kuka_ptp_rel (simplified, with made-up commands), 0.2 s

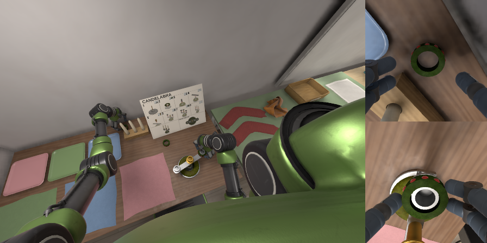R joints 11 -33 143 25 -80 142, 296 -217 162, -3 0 -100, -87 -49 2, 45, tips 0 -34 146, 12 28 146, -12 28 146. L joints 4 34 52 30 -61 126, 708 218 64, -3 2 -100, 75 -66 -4, 65, tips 0 42 146, 12 -41 147, -12 -41 147. Torso joints 657. Base. Head -20 58. Camera 98 -23 889, 50 -18 -85, -34 -94 0

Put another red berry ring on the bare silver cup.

R: PTP_REL {A1 0.10, A2 -0.28, A3 -0.87, A4 0.14, A5 1.01, A6 -0.58}
R: GRIP(30.2)
L: PTP_REL {A1 0.02, A2 0.89, A3 -4.58, A4 1.46, A5 3.14, A6 -2.63}
L: GRIP(65.7)
